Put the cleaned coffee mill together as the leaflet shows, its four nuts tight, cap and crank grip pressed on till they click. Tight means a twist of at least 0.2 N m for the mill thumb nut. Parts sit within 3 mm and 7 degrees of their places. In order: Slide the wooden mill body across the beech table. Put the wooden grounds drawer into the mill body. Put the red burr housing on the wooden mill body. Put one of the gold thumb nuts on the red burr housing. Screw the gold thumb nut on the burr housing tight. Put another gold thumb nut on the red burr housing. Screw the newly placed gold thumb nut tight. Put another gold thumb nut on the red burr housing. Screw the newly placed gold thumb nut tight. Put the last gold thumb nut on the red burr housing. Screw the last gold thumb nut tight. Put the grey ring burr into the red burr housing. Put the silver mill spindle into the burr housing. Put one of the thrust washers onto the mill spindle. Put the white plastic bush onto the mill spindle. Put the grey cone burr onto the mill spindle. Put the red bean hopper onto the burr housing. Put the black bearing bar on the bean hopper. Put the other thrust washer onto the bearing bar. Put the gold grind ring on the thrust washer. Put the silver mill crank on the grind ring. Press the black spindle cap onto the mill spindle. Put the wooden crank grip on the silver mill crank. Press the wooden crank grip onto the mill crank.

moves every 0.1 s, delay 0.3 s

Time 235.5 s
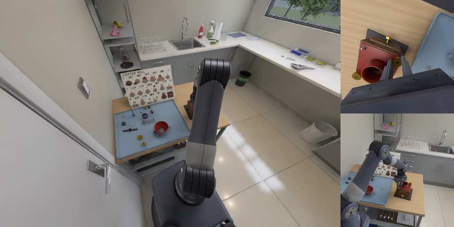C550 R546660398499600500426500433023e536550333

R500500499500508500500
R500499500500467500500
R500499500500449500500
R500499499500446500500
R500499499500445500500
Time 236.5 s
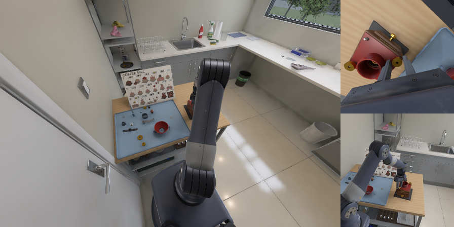C550 R546660398499600500486500401033e536550333

R500499500500445500500
R501500500500445500500
R500500499500446500500
R500499499500446501500
R500499499500445501500
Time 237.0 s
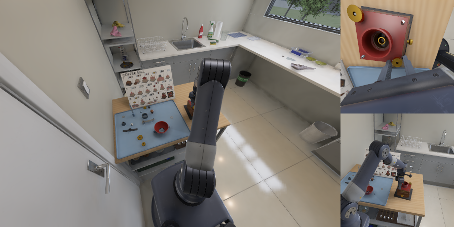C550 R546660398499600500578501437033e536550333

R500499499500446500500
R500499499500445500500
R500499499500447500500
R500500499500446500500
R500500499500445500500
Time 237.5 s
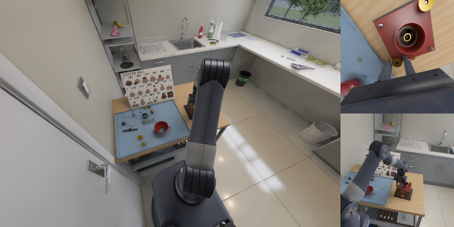C550 R546660398499600500594501535033e536550333

R500499499500446501500
R500499499500445501500
R500499500500446500500
R500500500501447500500
R500500499501446501500
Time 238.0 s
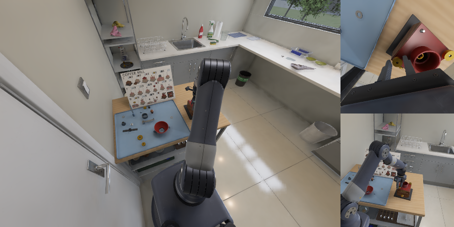C550 R546660398499600499517501599033e536550333

R501499499500446500500
R500499499500445500500
R500499499500450500500
R500499499500469500500
R500500499500490500500
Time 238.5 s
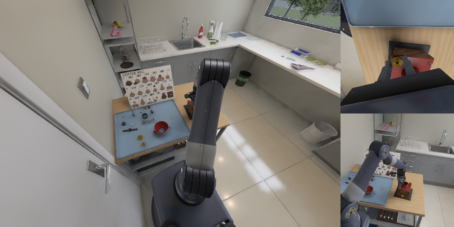C550 R546660398500600500432500573033e536550333

hold
hold
R500499499500523500480
R500499499500546500500
R500499500500554500500
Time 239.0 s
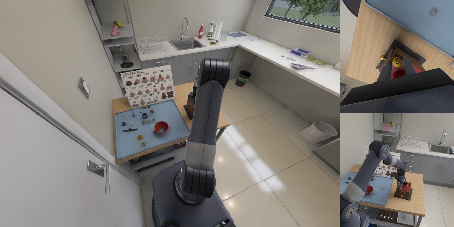C550 R546660398500600500409500542033e536550333

R501499500500555500500
R501499499500554499500
R501499499500554499500
R501499499500554500500
R500499499500554500500
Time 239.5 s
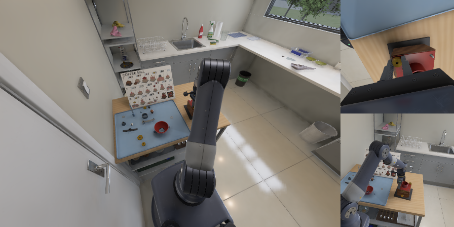C550 R546660398499600500483500599024e536550333

R501500499500554499500
R500500499500555499500
R500500499500554499500
R500500499500554500500
R500500499500555500500
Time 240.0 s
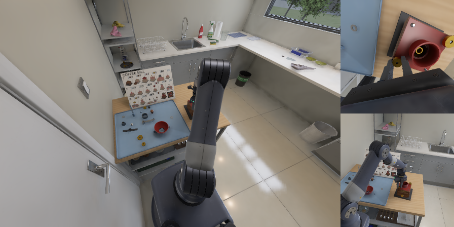C550 R546660398499600500576501565024e536550333

R500500499500555500500
R500500499500554500500
R500500499500555500500
R500500499500554500500
R500500499499555500500
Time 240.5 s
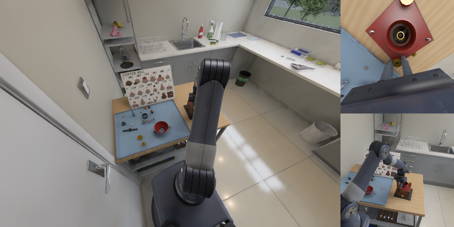C550 R546660398499600500595501468024e536550333

R500500499499554499500
R500500499500555499500
R500500499500554500500
R500500499500553500500
R500500499500554500500
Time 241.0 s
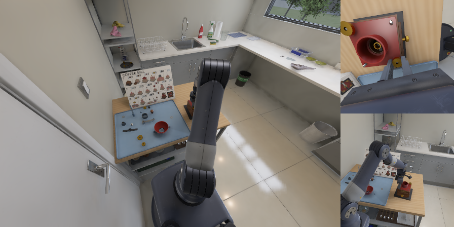C550 R546660398499600500520500402024e536550333

R500500499500554500500
R500500499500554499500
R500500499500555499500
R500500499500554500500
R500500500500547500510
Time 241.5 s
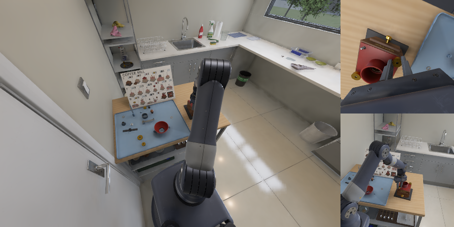C550 R546660398499600500426500433024e536550333

R500500500500509500509
R500500499500468500500
R500499499500449500500
R500499500500446501500
R500499500500445501500
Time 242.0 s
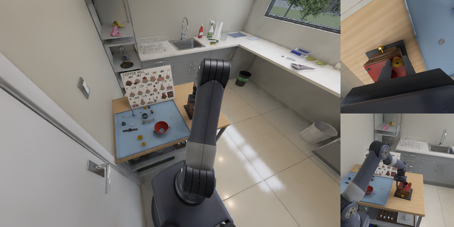C550 R546661398499600500407500462033e536550333

R500499499501446500500
R500499499501446500500
R500499499500445501500
R500499499500446501500
R500500499500446500500
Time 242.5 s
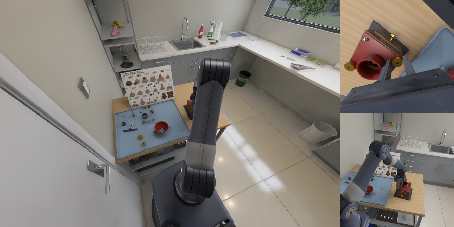C550 R546660398499600501486501401033e536550333

R500500499500447500500
R500499499500446500500
R501499499500446500500
R500499499500445500500
R500500499500444501500
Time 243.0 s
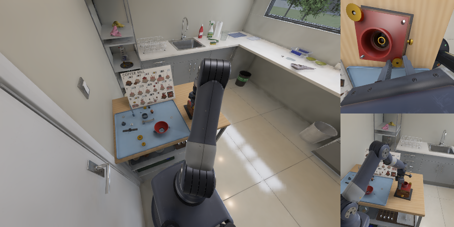C550 R546660398499600500578501437033e536550333

R500499499500446501500
R501499499500446500500
R500499500500445500500
R500500500500445500500
R500500499500445500500
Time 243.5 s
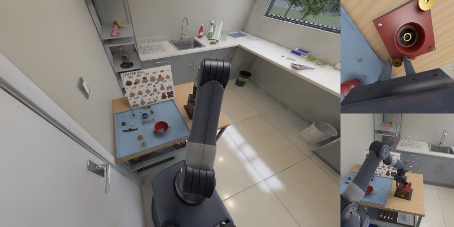C550 R546660398499600500594501535033e536550333

R500499499500445501500
R500499499500445501500
R500500499501446500500
R500499499501445500500
R500499499500445500500
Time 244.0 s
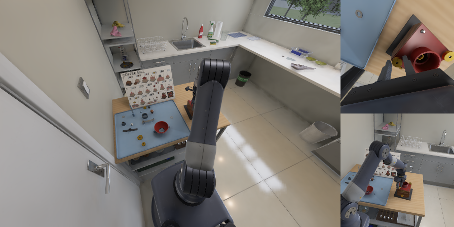C550 R546660398499600499518501598033e536550333

R500500500500447500500
R500500500500445501500
R500499499500449501500
R501499499500468500500
R500499499
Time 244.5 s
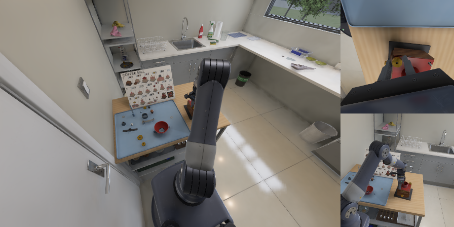C550 R546660398499600500424500565033e536550333

hold
hold
R500500499500523500480
R500500499500546500500
R501499499500553500500
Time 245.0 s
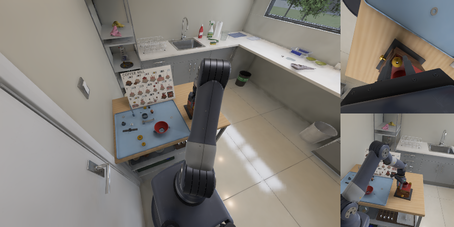C550 R546660398500600500409500541033e536550333

R500499499500554499500
R500499499500555499500
R500499499500554500500
R500499499500554500500
R500499499500554500500
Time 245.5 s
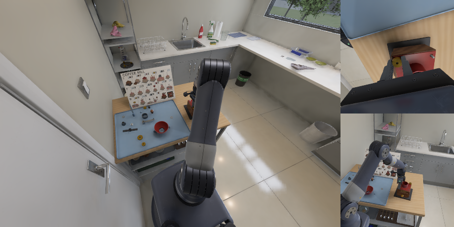C550 R546661398500600500482500598024e536550333

R500499499500554499500
R500499499500556499500
R500499499500554500500
R500499499500553500500
R500499499500555500500
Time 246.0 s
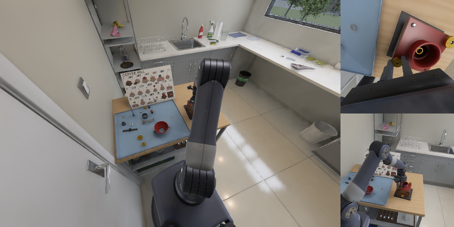C550 R546661398500600500576501565024e536550333

R500499499500555500500
R500499499500555499500
R500499499500554499500
R500499499500555500500
R500499499500555500500
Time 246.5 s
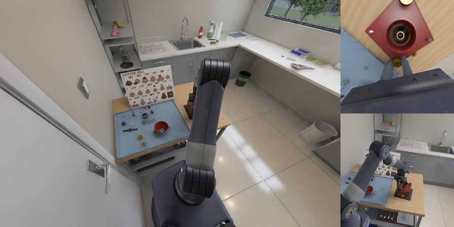C550 R546661398499600500595501469024e536550333

R500499499500555500500
R500499499500554500500
R500499499500555500500
R500499499499554500500
R500499499499554500500
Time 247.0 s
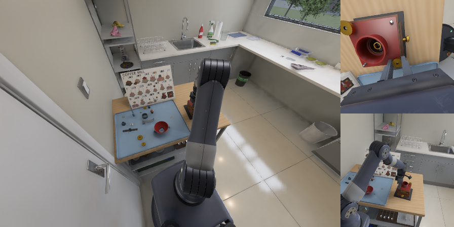C550 R546661398499600500520501402024e536550333

R500499499500555499500
R500500499500553499500
R500500499500555500500
R500500499500555500500
R500500500500547499510
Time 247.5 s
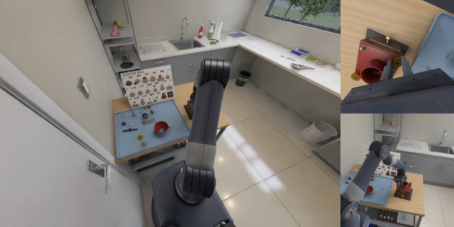C550 R546661398499600500426500432024e536550333

R500500500500509500509
R500499499500470500500
R500499499500452500500
R500499499500447500500
R500500499500448501500
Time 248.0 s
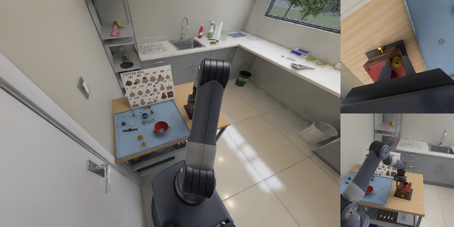C550 R546661398499600500406500465033e536550333

R500499499500449501500
R500499499500448500500
R500499499500448500500
R500500499500447501500
R500500500500449501500
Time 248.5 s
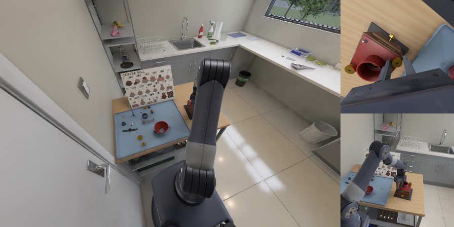C550 R546661398499600500478500402033e536550333

R500499500500448500500
R500499499501448500500
R500499499500448501500
R501499499500449501500
R500500499500448500500
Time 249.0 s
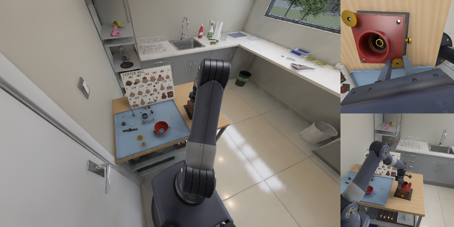C550 R546661398499600500570501429033e536550333

R500499499500447500500
R500499499500449500500
R501499499500448501500
R500499499500447501500
R500500499500448500500
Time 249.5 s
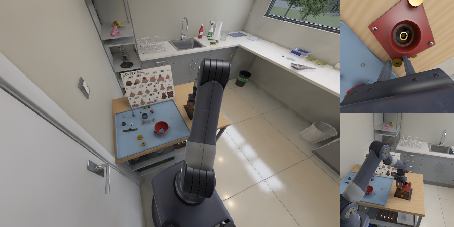C550 R546661398499600500598501518033e536550333

R500500499501448500500
R500499499501448500500
R500499500500449500500
R500500500500449500500
R500500499500449501500
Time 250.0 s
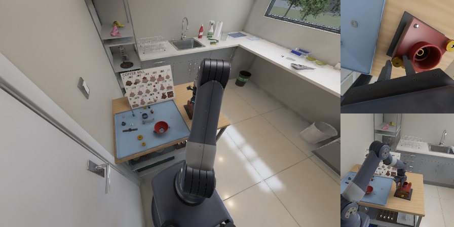C550 R546661398500600500538500593033e536550333

R500499499500449501500
R500499499500448500500
R500499499500453500500
R500499499500470500500
R501499499501489500500
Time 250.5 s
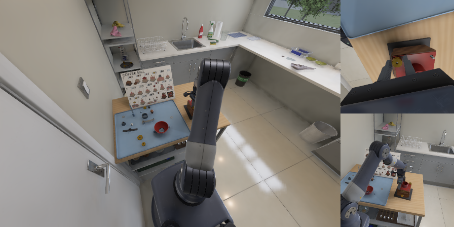C550 R546661398499600500452500588033e536550334

hold
R500500500500500500500
hold
hold
R500499499500522500480
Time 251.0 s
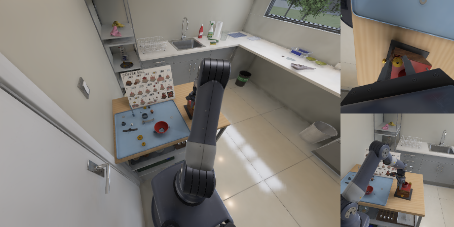C550 R546661398500600500424500565033e536550333

R500499499500544500500
R500499499500552500500
R500499499500553500500
R500499499500551499500
R500499499500552499500
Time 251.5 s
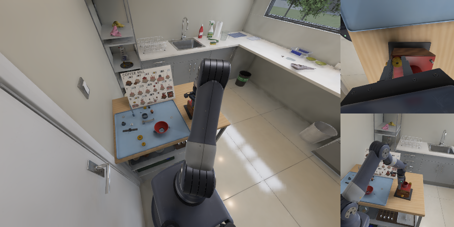C550 R546661398499600500467500594024e536550334

R500499499500551500500
R500499499500551500500
R500499499500551500500
R500499499500552500500
R500499499500553500500
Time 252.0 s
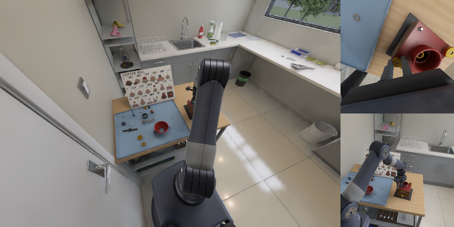C550 R546661398499600500560501580023e536550333

R500499499500552499500
R500499499500553499500
R500500499500552499500
R500500499500551500500
R500500499500553500500
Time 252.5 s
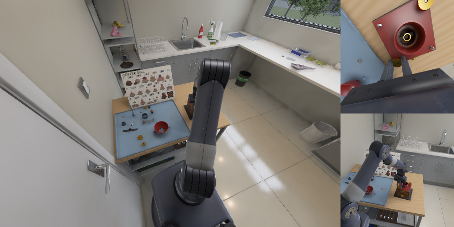C550 R546661398499600500600501493023e536550333

R500500499499553499500
R500500499499552499500
R500500499500551500500
R500500499500552500500
R500500499500551500500
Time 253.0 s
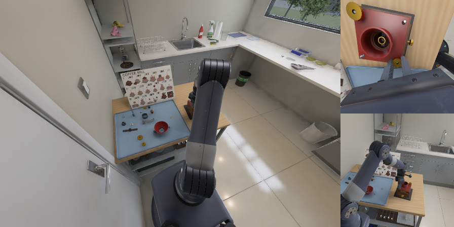C550 R546661398499600500550501413023e536550334

R500500499500551499500
R500500499500551499500
R500500499500553500500
R500500499500552500500
R500500499500549500500
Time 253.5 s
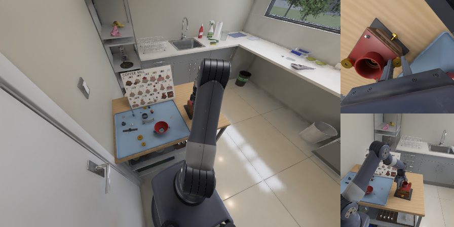C550 R546661398499600501455500411023e536550333

R500499499500498500500
hold
hold
hold
hold
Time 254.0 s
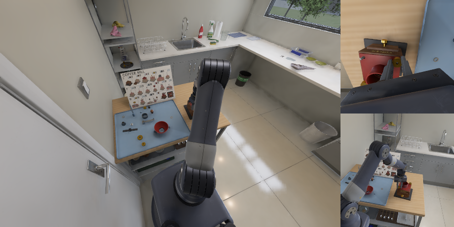C550 R546661398499600501425500434023e536550333

R500499499500516500500
R500499499500534500500
R500499499500542500500
R500499499500540500500
R500499499500526500500
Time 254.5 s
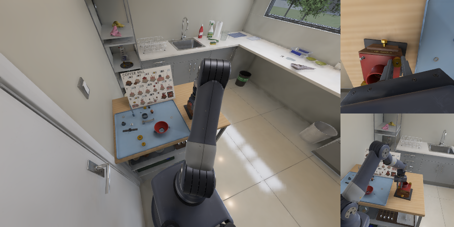C550 R546661398499600501416500446023e536550333

hold
hold
hold
R500499500500501500513
hold
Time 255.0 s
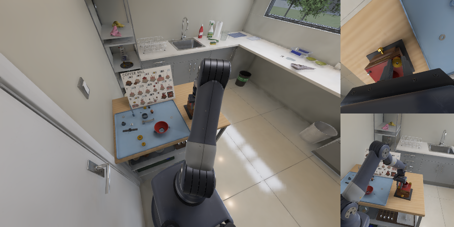C550 R546661398499600501401499489025e536550333

R500500499500500500500
hold
R500493499
R500481499500499500500
R489477501500494500500
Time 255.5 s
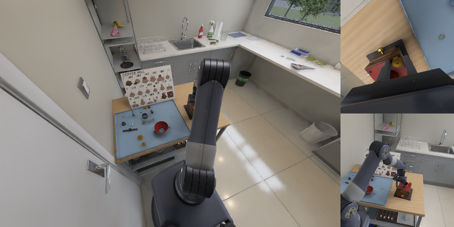C550 R546661398499600500401499489038e536550333

R471482505500487500500
R455490509500482500500
R445498511500479500500
R442506510500478500500
R443510510500479500500
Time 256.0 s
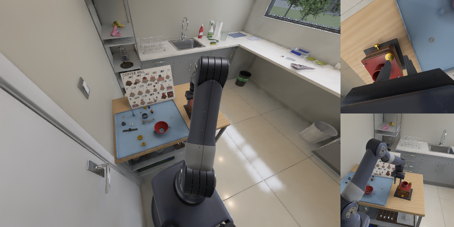C550 R535653400499600501404500472038e530547331

R443511511500479500500
R443511511500479501500
R441511511501479501500
R442511510501479500500
R442511510500479500500
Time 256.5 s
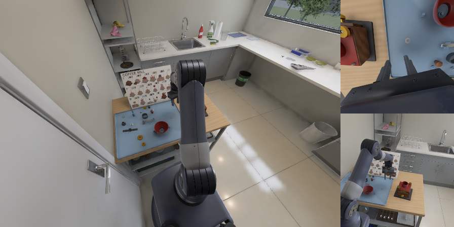C550 R503658406500600500423500436038e514554337

R442511510500479501500
R444511510500479501500
R444511510500479500500
R446511510500480500500
R450510509500482500500
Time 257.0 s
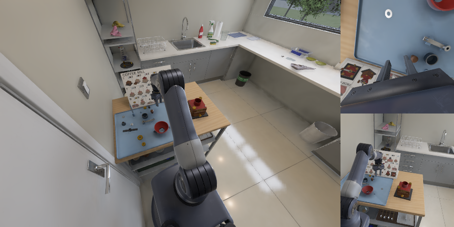C550 R471664412500600500455500411038e498567343

R459508507500485501500
R472505505501489501500
R485502503501494501500
hold
R500500500500500500500
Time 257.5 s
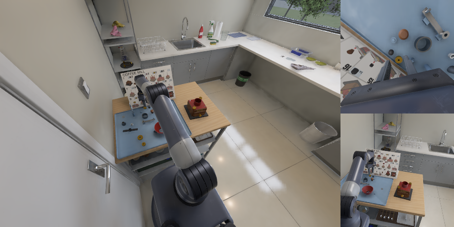C550 R447669416500600500485500401038e485585346

hold
hold
hold
hold
hold
